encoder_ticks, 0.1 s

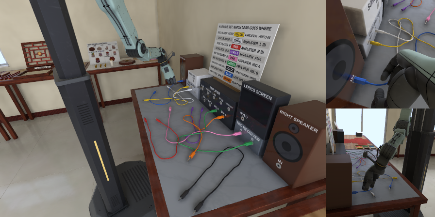R joints -35 26 56 -23 -84 163, 614 243 845, 52 20 -83, -36 -83 -42, 11, tips 22 35 129, 23 78 130, 8 52 89, -13 48 80. Torso joints 803. Base. Camera -145 -803 1310, 45 75 -49, 84 -54 -6
1651,2339,2687,1783,1088,3905,11,22,35,129,23,78,130,8,52,89,-13,48,80,803,0,0,2048

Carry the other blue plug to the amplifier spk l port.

1625,2269,2824,1770,1019,3824,11,22,35,129,24,78,130,8,53,89,-13,48,80,803,0,0,2048
